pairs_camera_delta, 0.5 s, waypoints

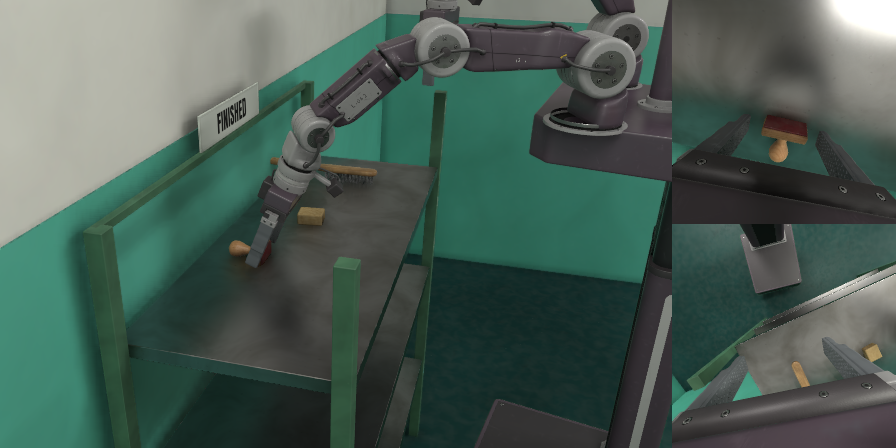R 227 -335 1525, -1 91 41, -44 36 -82, 110. L -140 44 1302, -38 80 46, -23 40 -89, 97. Camera 600, 2 -91 -41

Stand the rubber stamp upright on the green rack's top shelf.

R: position x=+0 y=+0 z=+0 rotation rx=+0.0 ry=+0.0 rz=+0.1 | L: position x=-1 y=+3 z=+3 rotation rx=+0.0 ry=-0.1 rz=+0.2 grip=-40
